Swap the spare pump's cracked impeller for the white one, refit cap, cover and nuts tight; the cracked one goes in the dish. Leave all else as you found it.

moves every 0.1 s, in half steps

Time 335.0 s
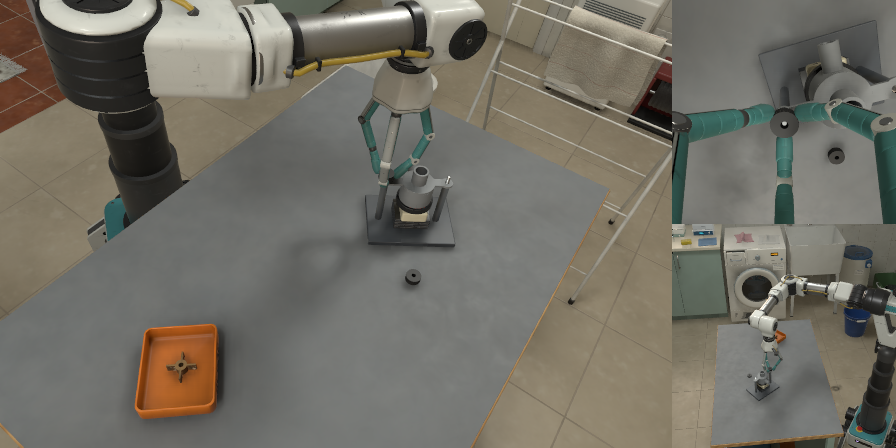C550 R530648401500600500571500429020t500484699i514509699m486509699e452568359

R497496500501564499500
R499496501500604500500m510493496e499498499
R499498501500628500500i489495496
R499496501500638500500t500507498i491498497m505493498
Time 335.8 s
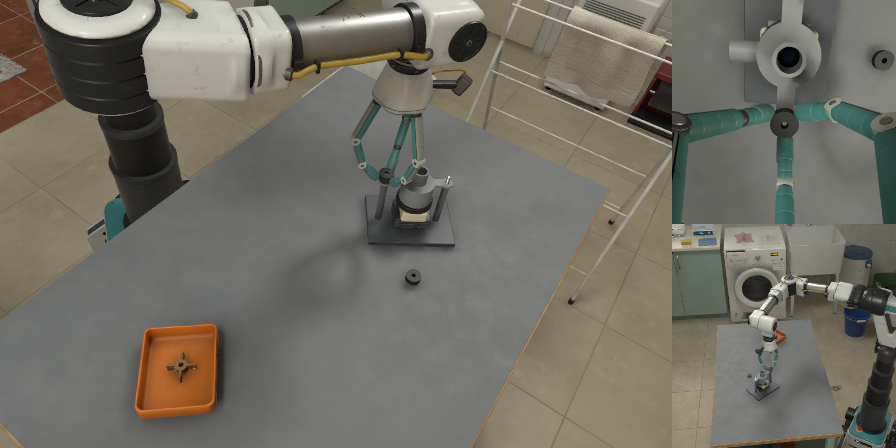C550 R530648401500600500449500414020t500484700i514508699m486509699e451568359

R496496501500640500500
R496496501500640500500
R496496501499642501500
R497496503499642501500
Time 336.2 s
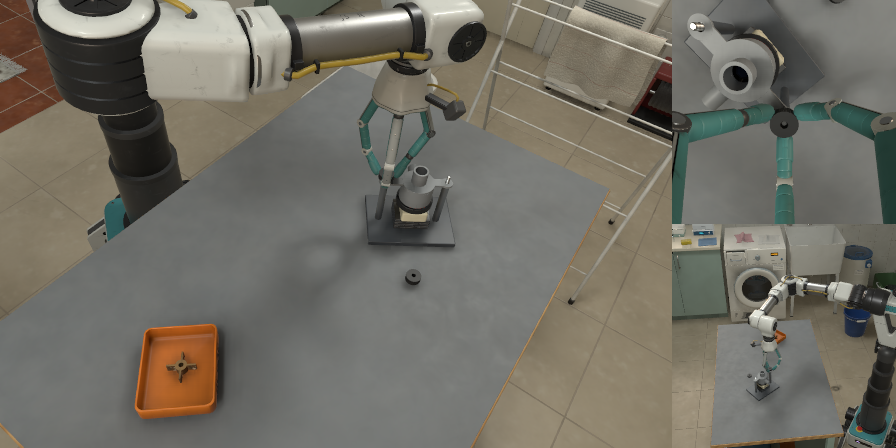C550 R530648401500600500403500475020t500484700i514508699m486509699e451568359

R497496503500642500500
R497498503500642500500
R496496501500642500500e499498499
R497496503500642500500
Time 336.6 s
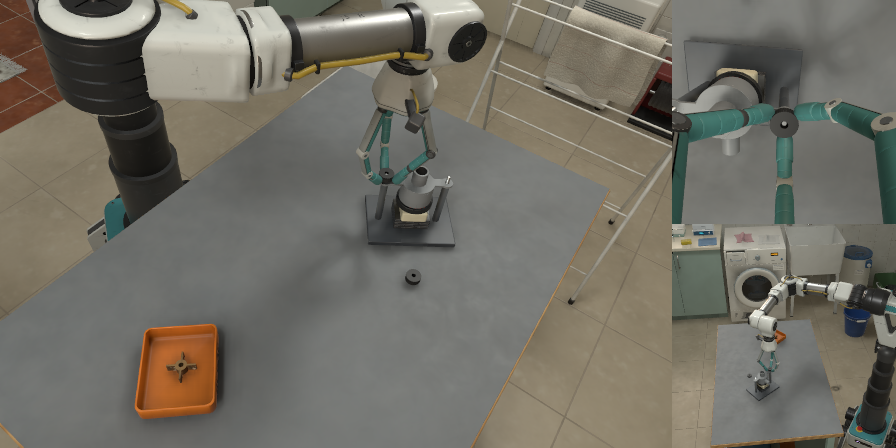C550 R530648401500600500409500542020t500484700i514508699m486509699e451568359

R497496503500640500500
R497496503500640500500
R497496503500640500500i491497497m506492497
R497496503500642500500m505492497
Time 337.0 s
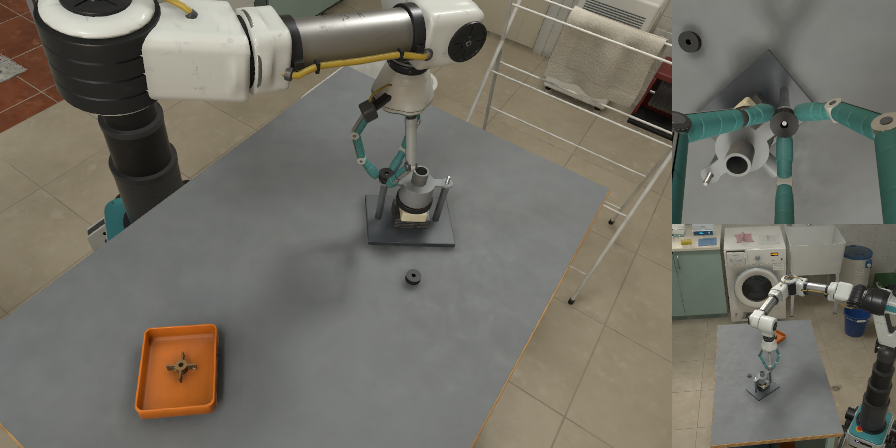C550 R530648401500600500474500597020t500484700i514508699m486509699e451568359

R497498503500642500500
R497498503500642500500m506493497
R497496503500642500500m507494497
R499496501500618500500i492495497e499498499
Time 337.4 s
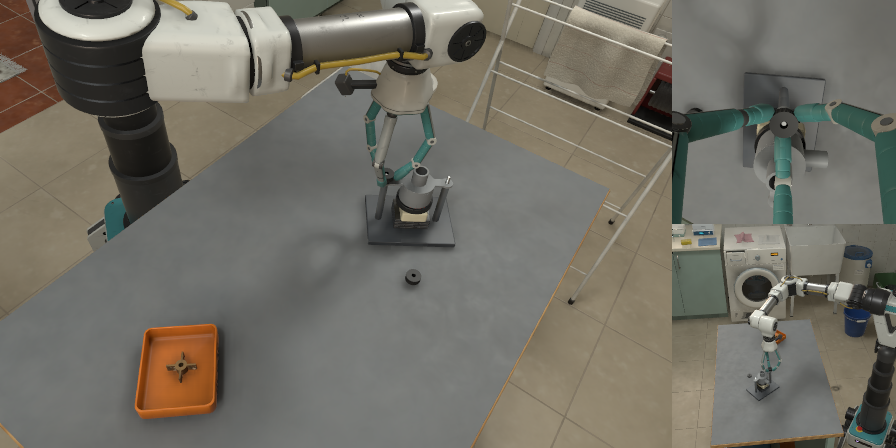C550 R530648401500600500541500591020t500484700i514509699m485507699e451569359

R499496501500576500500m508494497
Rt500508497
Ri491495497m508494497
R497496503500504500500t500509497
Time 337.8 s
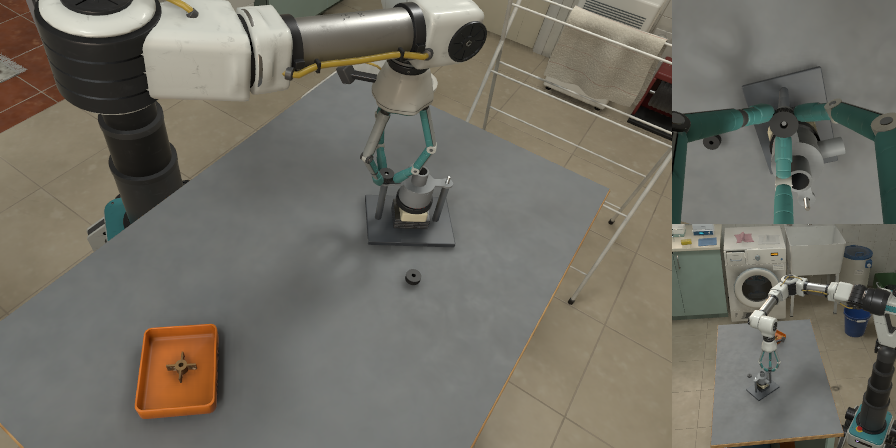C550 R530648401500600500569500573020t500484699i514508699m485508699e452568359

Rm508494497
hold
Ri490495497m509493497
Rt500507498i493496497m507495497
R499496501499498499500t500502499i498499499m502498499
R499496501499494499500t500499500i501500500m499500500
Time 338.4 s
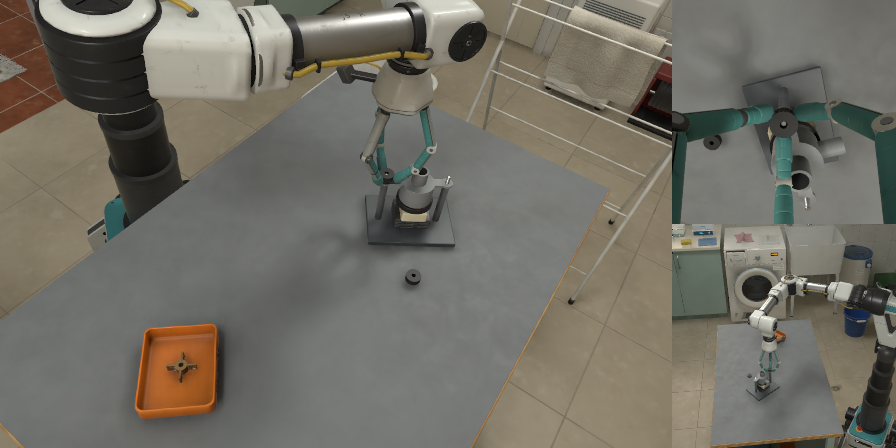C550 R530648401500600500569500572021t500483699i514508699m485508699e452568359

R499494501500480500500t500499500i501501500m499501500
R497494503500462500500t500498500i501501500m498501500
R496494501500426500500t500498500i502502500m498502500
R496494501500392500500i502501500m498501500
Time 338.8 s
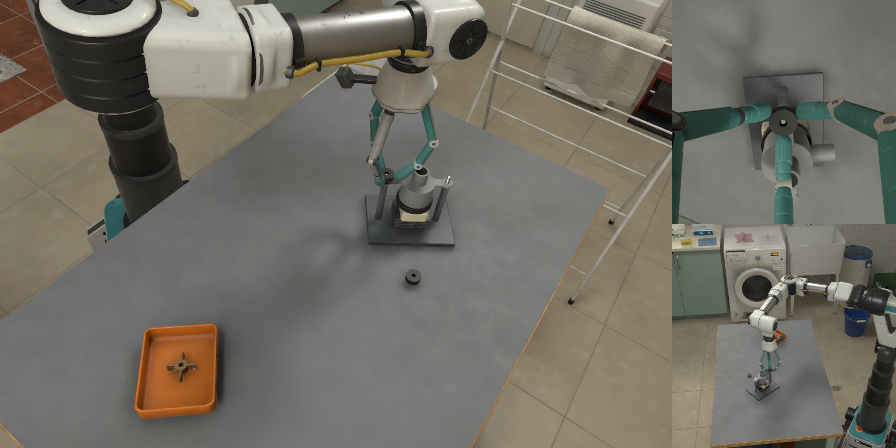C550 R530647401500600500548500588026t500480699i516510699m483510699e452568359

R496496501500368500500i502501500
R499496501500358500500t500499500
R499496501500354500500e499496499
R499496501500352500500i501500500m499501500
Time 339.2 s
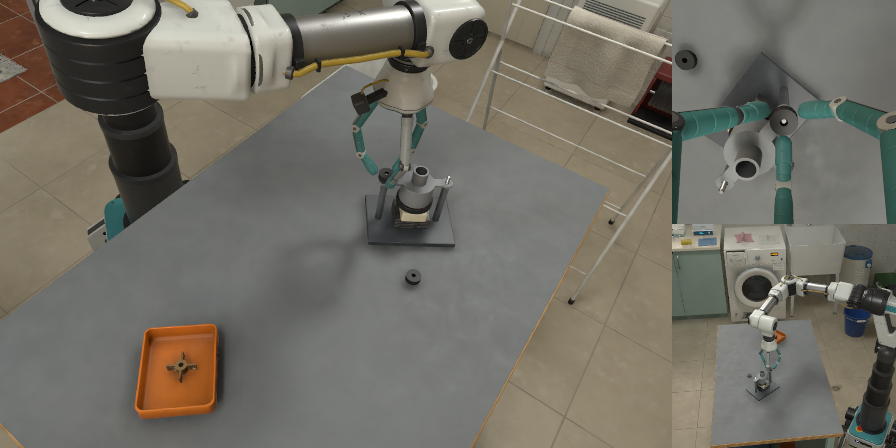C550 R530647401500600500483500599029t500479699i518511699m482510699e452568359

R496496501500350500500
R496498501500350500500
R496498501500350500500
R497498503500352500500
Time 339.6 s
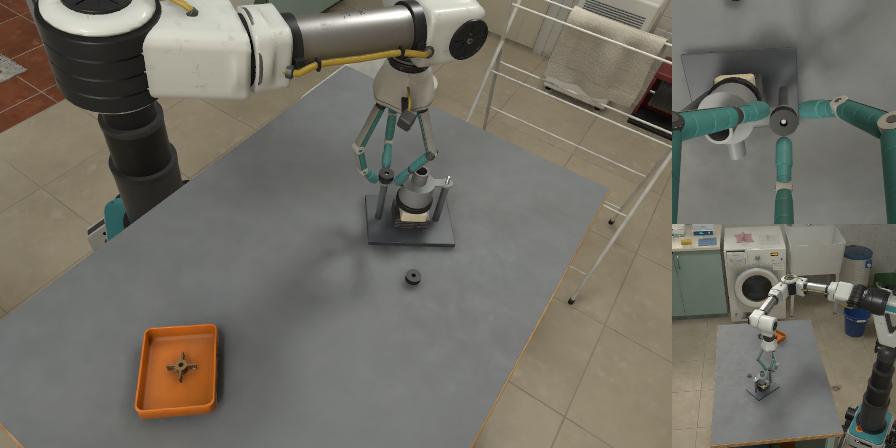C550 R530647401500600500411500545030t500479699i518511699m481511699e452568359

R499496501500352500500
R499496501500352500500
R499496501501350499500e497496497
R496498501501350499500
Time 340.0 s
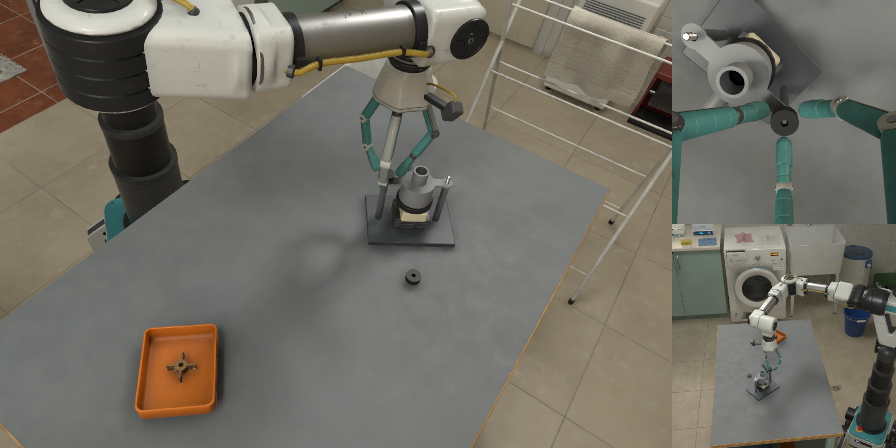C550 R530647401500600500406500465030t500479699i518511699m481511699e452568359

R496498501501350499500
R496496501499350499500
R499496501499352499500
R497496503499352499500
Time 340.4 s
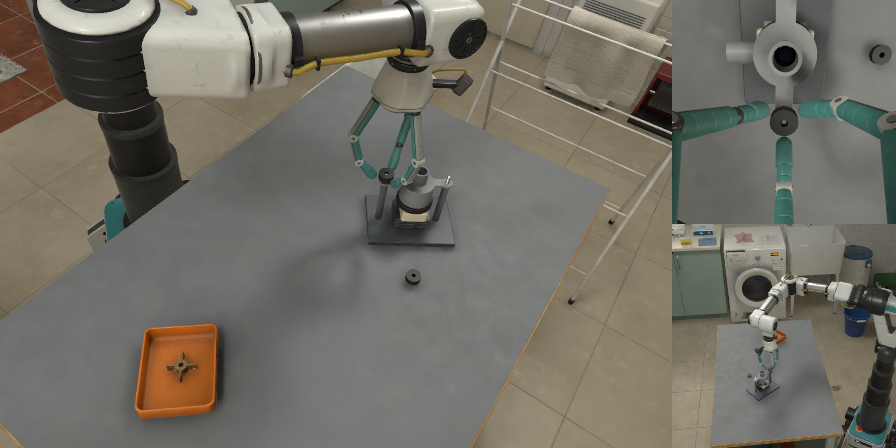C550 R530647401500600500462500408030t500479699i518511699m481511699e452568359

R497498503500352500500
R496500501500350500500
R497500500500350500500
R499500501500358500500
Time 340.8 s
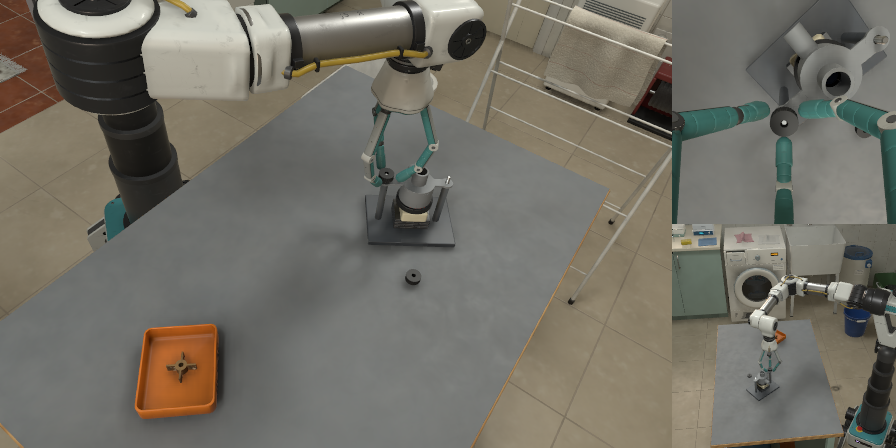C550 R530647401500600500542500409030t500479699i518511699m481511699e451568359

R499500501500398500500
R497500503500442500500
hold
hold
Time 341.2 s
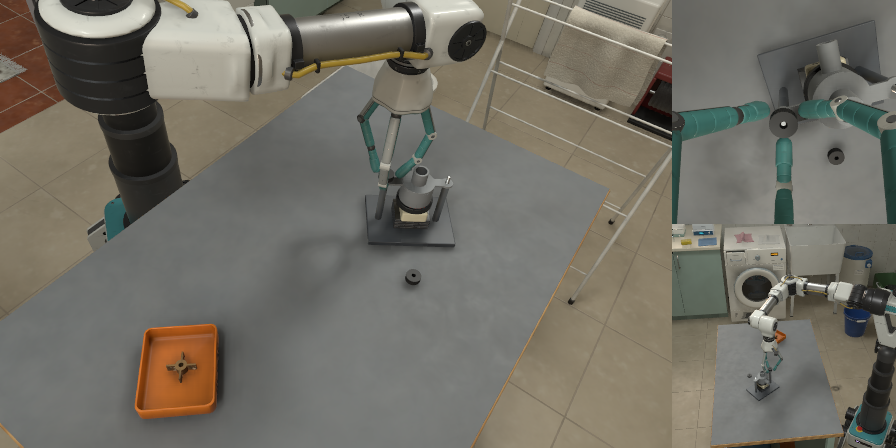C550 R530648401500600500571500429030t500479699i518511699m481511699e451568359

hold
hold
Rt500505500i496498500m504498500
hold
Rt500505500i496498500
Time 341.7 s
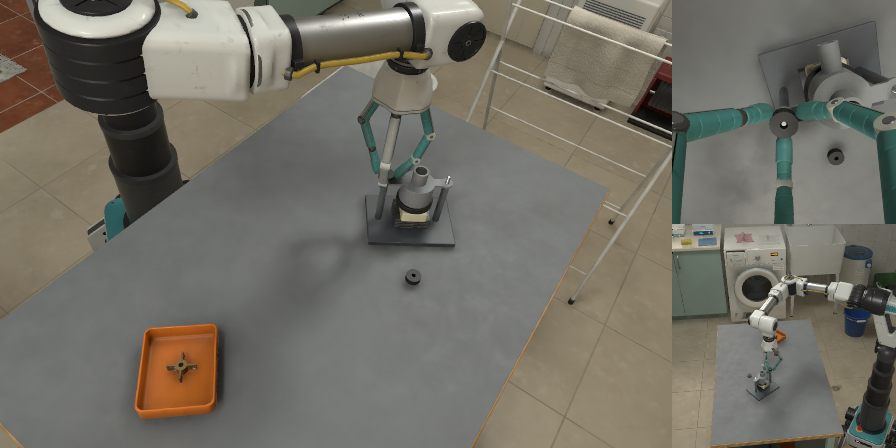C550 R530648401500600500571500429023t500483700i515509699m484509699e451568359

Rt500501500i496498500m504498500
Ri496498500m499500500
Rt500504499i496498499m504498499
Rt500509497i492495496m509495496
Rt500508498i493496497m509495497
R497496500500522500500
R497496500500564500500t500506498m507496498
R497496500500604500500i492496498e501492499
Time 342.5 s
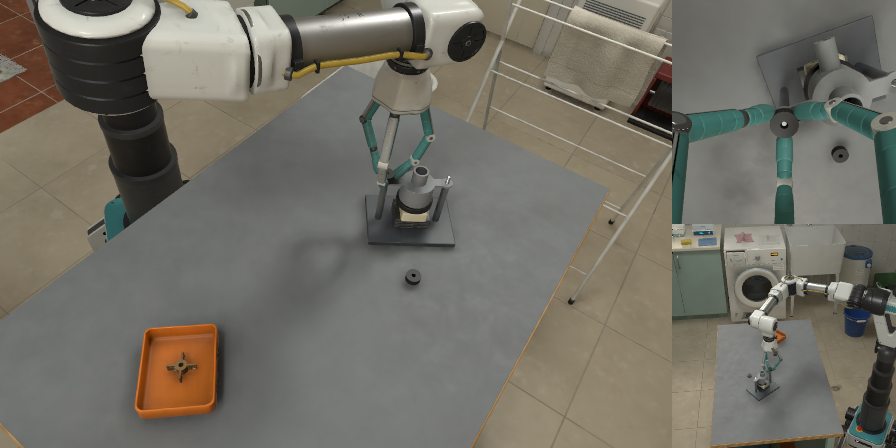C550 R530648401500600500563500422020t500484699i515507699m486509699e451568359

R499496501500628500500i491497497m507495498
R497496503500638500500t500507498
R497496503500640500500m507494498
R496496501500642500500m507494497
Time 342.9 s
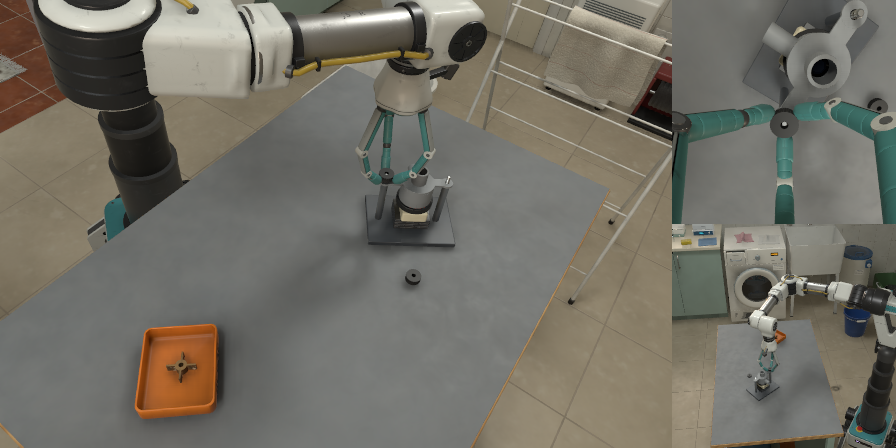C550 R530648401500600500505500400020t500484699i515508699m485509699e452567359

R496496501500642500500i490496497
R496496501500642500500
R496496501500640500500t500507498m508494497
R496496501500640500500
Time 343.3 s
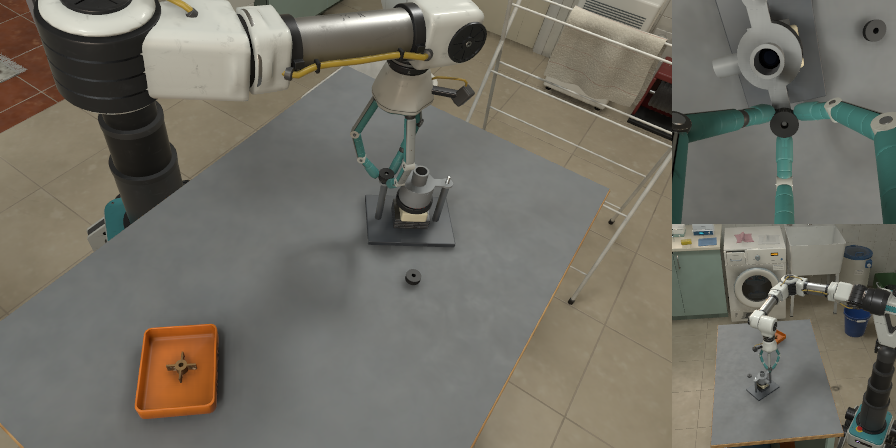C550 R530648401500600500426500433020t500484699i515508699m486509699e451568359

R497496503500642500500i489496496
R497496503500642500500t500508497
R497496503500642500500
R497496503500642500500m508493497e501492499
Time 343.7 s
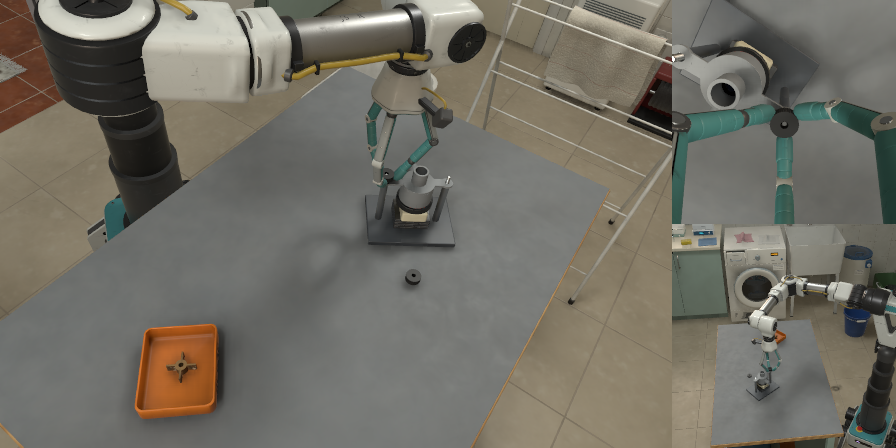C550 R530648401500600500400500504020t500485699i515508699m486509699e451568359

R497496503500642500500t500508498i488496496
R497496503500642500500
R497496503500640500500
R497496503500640500500
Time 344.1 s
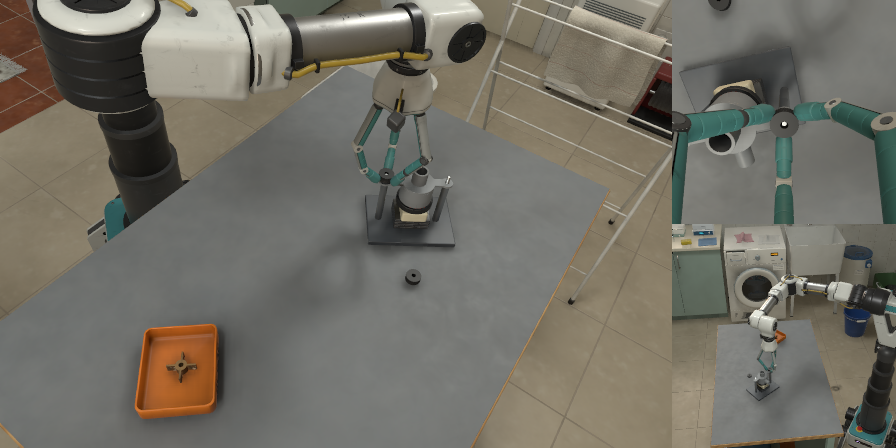C550 R530648401500600500432500574020t500484699i514508699m485508699e451568359

R497496503500640500500
R497496503500642500500m509493496
R497496503500642500500
R497496503500642500500
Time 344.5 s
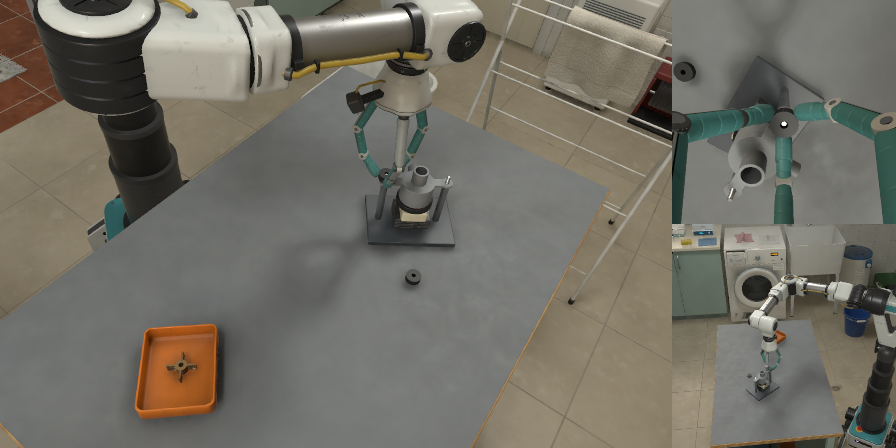C550 R530648401500600500504500600020t500484699i514508699m486508699e451568359

R497496503500642500500
R497496503500618500500
R499496501500576500500
hold
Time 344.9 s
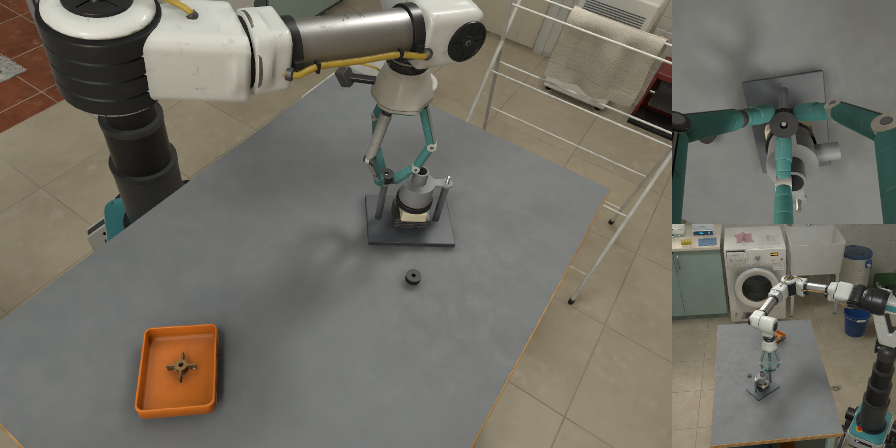C550 R530648401500600500565500576020t500484699i514508699m485508699e452568359

hold
R499496501500504500500
hold
Rm510494497
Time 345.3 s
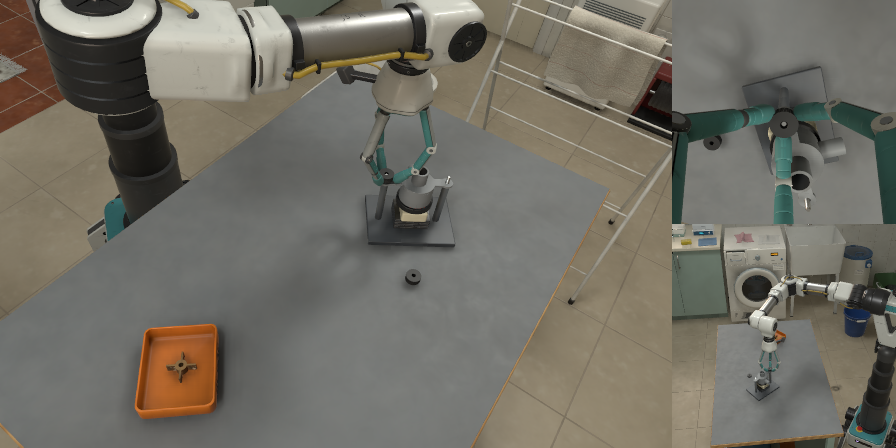C550 R530648401500600500569500572020t500484699i514508699m485508699e452568359

Rt500507498i491497497m507496498
R497496503500498500500t500502499i497499499m502499499
R497496503500494500500t500499500i501500500m499500500
R497494503500480500500t500499500i501501500m499500500
R499494501500462500500t500498500i502501500m498501500
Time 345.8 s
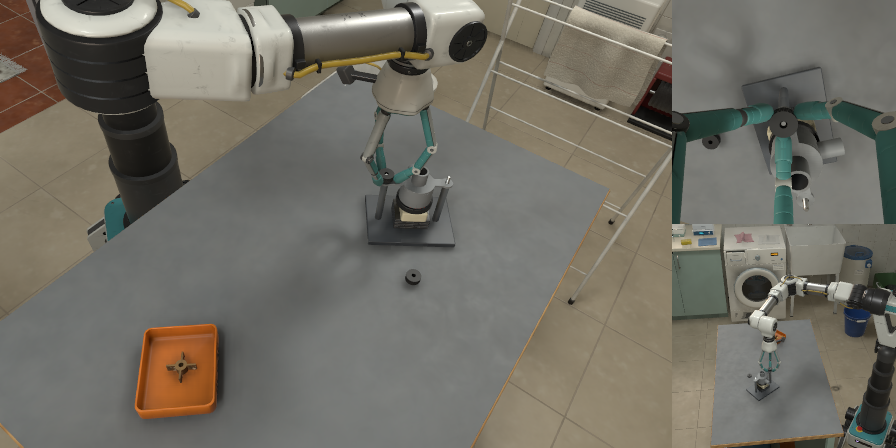C550 R530648401500600500567500574023t500482699i516508699m484509699e452568359

R497492500500426500500t500498500i502502500
R496494501500392500500t500498500m498501500e499498499
R496494501500368500500t500498500m500501500
R497496503500356500500m500501500
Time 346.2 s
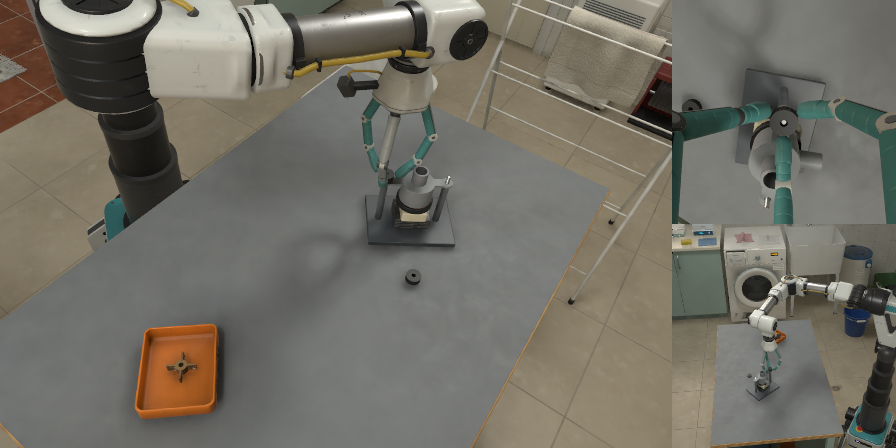C550 R530647401500600500523500597028t500480699i517510699m482510699e452568359

R499496501501352499500t500499500i501500500m500501500
R499496501501352499500m499500500
R496496501500352500500i501501500m499500500
R496496501499352499500
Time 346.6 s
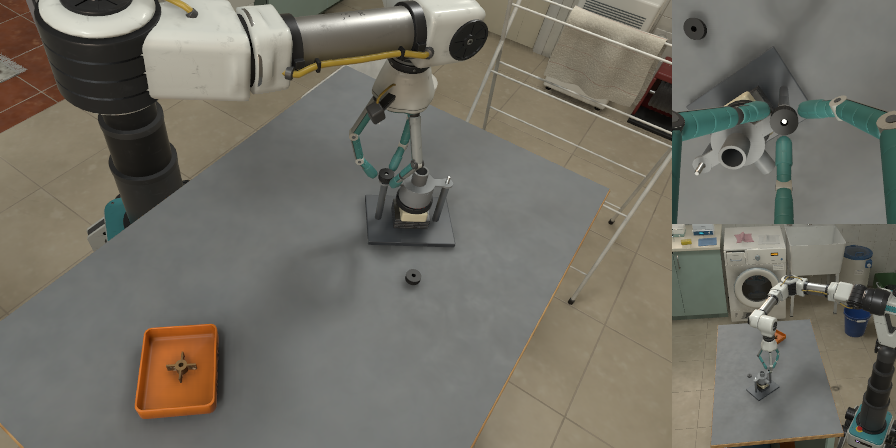C550 R530647401500600500445500583029t500479699i518510699m482510699e452568359

R497498503499350499500e499496499
R497498503500350500500
R497498503500350500500
R499496501500352500500
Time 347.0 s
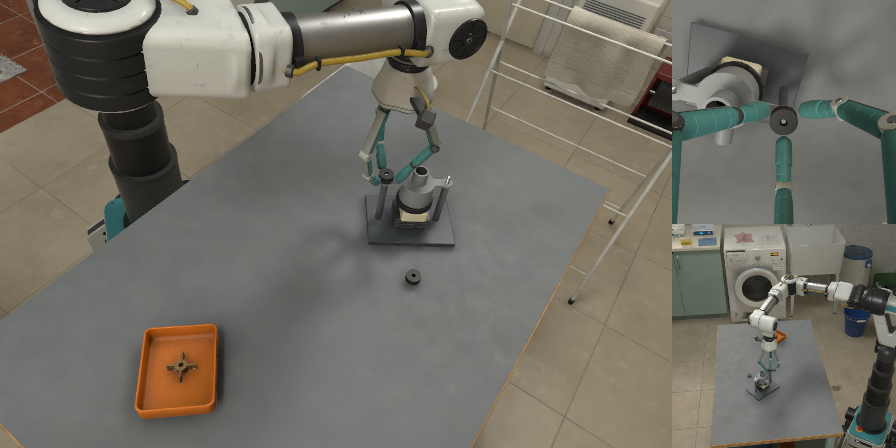C550 R530647401500600500401500516030t500479699i519511699m482510699e452567359

R499496501500352500500
R497496500500352500500
R496498501500350500500
R496498501500350500500
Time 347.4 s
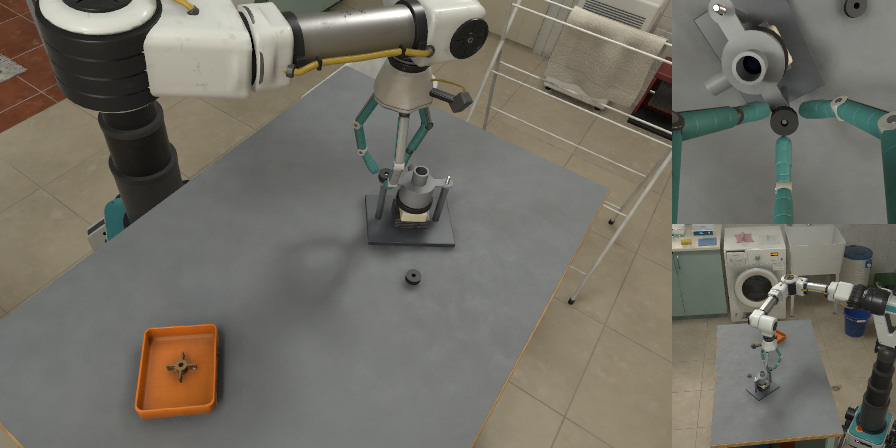C550 R530647401500600500421500438030t500479699i519511699m482510699e452568359

R497498503500350500500
R497496503500352500500e499498499
R499498501500352500500
R497500500500352500500
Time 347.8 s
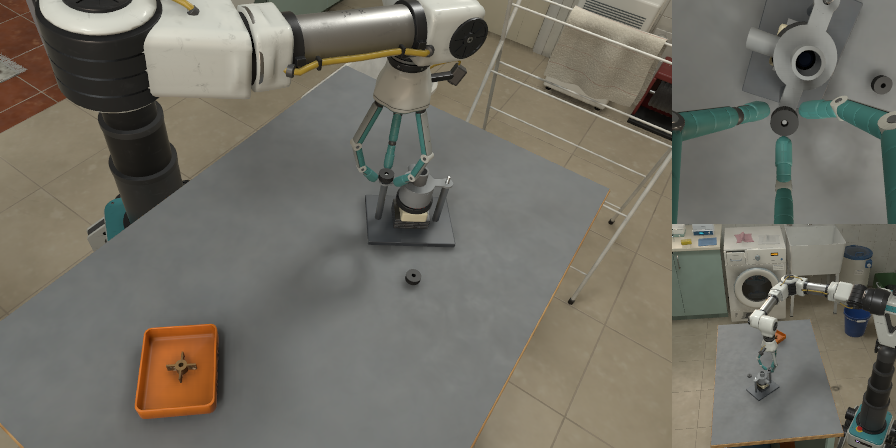C550 R530647401500600500492500400030t500479699i519511699m482510699e452567359

R497502500500350500500
R496502501500358500500
R497500503500396500500
R497498503
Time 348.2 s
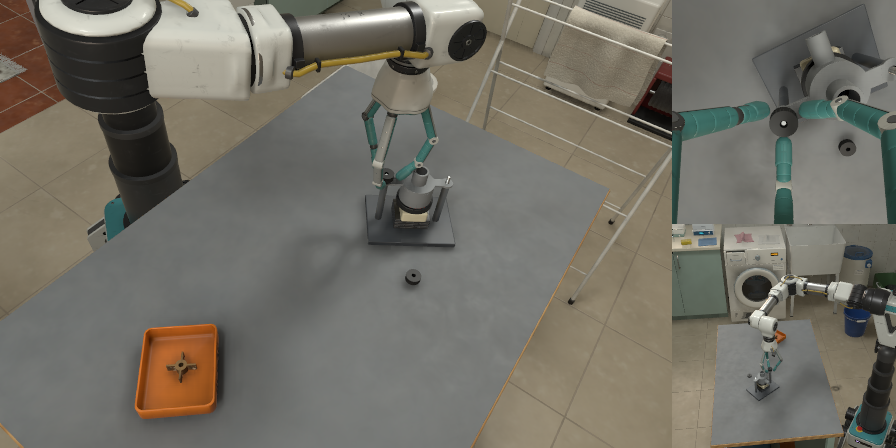C550 R530648401500600500564500423030t500479699i519511699m482510699e452568359

hold
hold
hold
hold
Rt500505500i496498500m504498500
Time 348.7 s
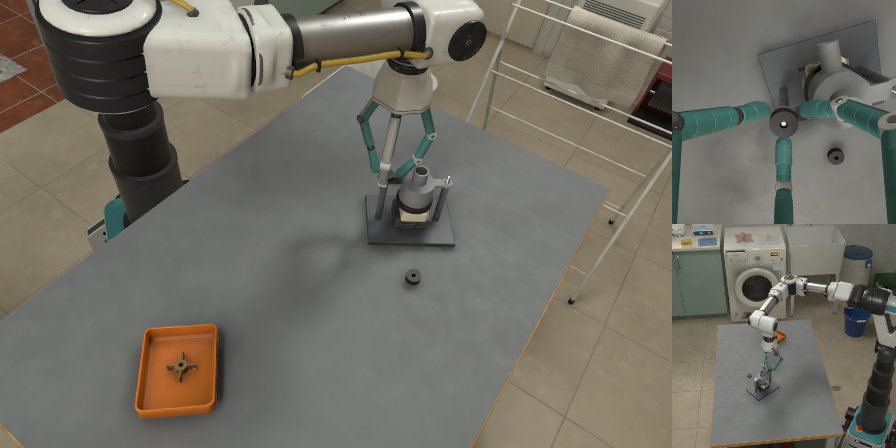C550 R530648401500600500571500429030t500479699i519511699m482510699e452568359

hold
Rt500505500i496498500
Rt500500499i496497500m504498500
Ri496497500m499500500
Rt500503499i499499499m502499499
Rt500508498i494497497m507496497
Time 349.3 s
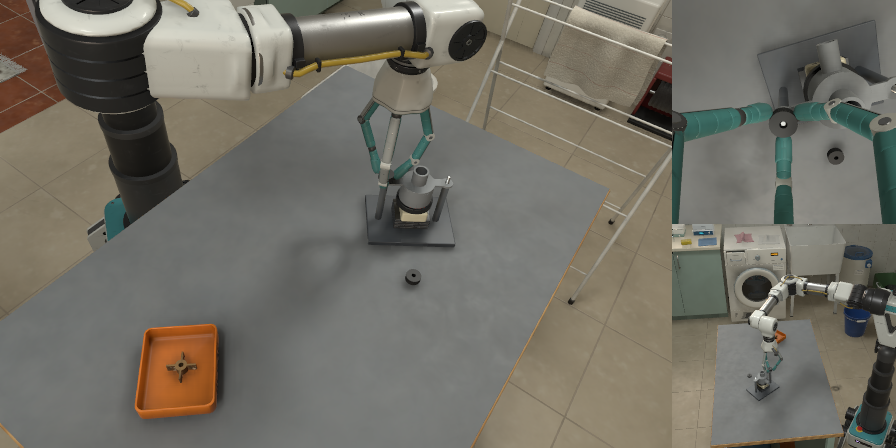C550 R530648401500600500571500429022t500482699i514508699m484509699e452568359

Rt500509498i493496497m509495497
R496496501500522500500
R497496500500564500500t500507499
R497496500500604500500m507495498e499498499
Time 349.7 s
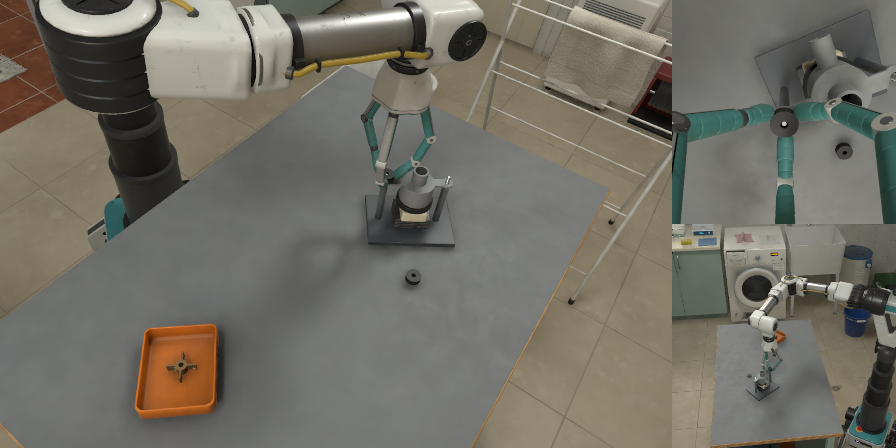C550 R530648401500600500557500418020t500484699i514508699m486509699e452568359

R499496501500628500500m506494498
R497498503500638500500
R497498503500640500500
R496498501499640499500t500506498i492497498m506493498
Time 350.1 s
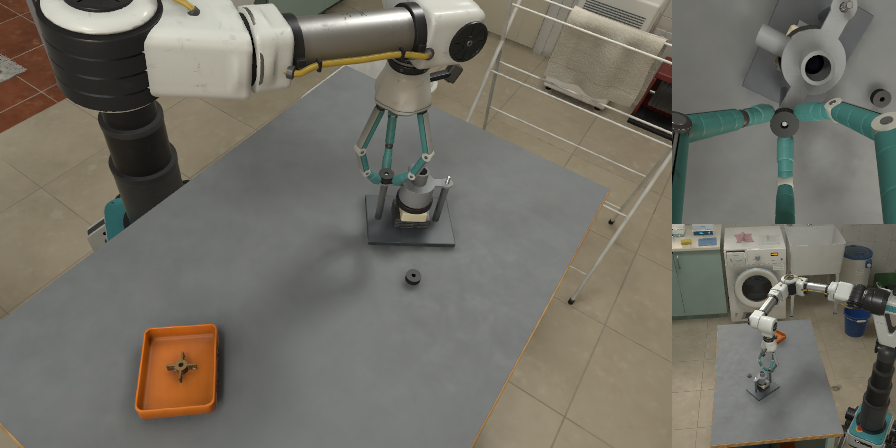C550 R530648401500600500495500400020t500484700i514508699m486510699e452567359

R496498501499640499500
R496498501499642499500e499500499
R496498501500642500500
R497498503500642500500
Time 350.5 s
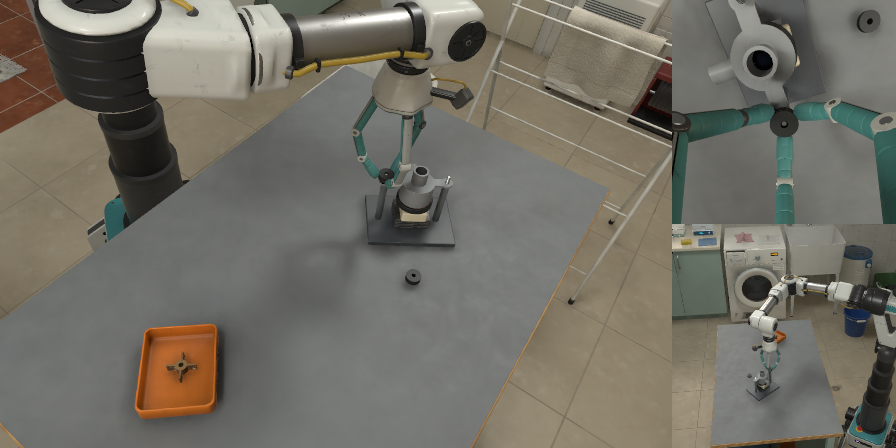C550 R530648401500600500420500440020t500484700i514508699m486509699e452568359

R497496503500642500500i491498497m505493497
R497498503500642500500t500508498i490497497m506492497
R497496503500642500500t500508497i489497496m507491496
R497498503500640500500t500507498i490497497m506492497
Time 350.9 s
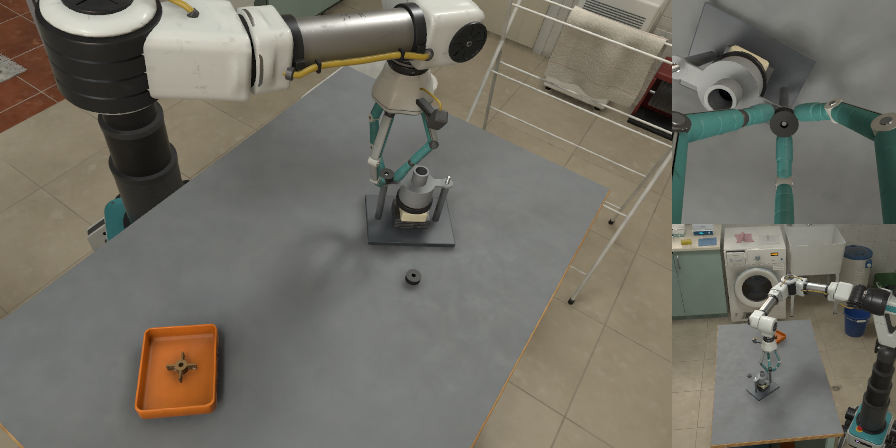C550 R530648401500600500401500514020t500484699i514508699m486508699e452568359

R497498503500640500500t500508498i489496497m508492497e499498499
R497496503499642499500t500509497i489496496m509492496
R497496503499642499500
R497496503500642500500
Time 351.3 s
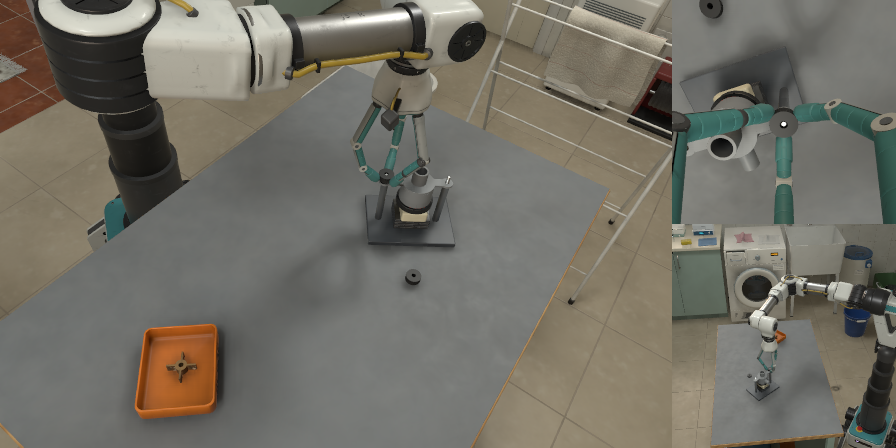C550 R530648401500600500440500580020t500484699i514508699m486508699e452568359

R497496503500642500500
R499496501500642500500
R499496501500642500500
R499496501500640500500e499498499
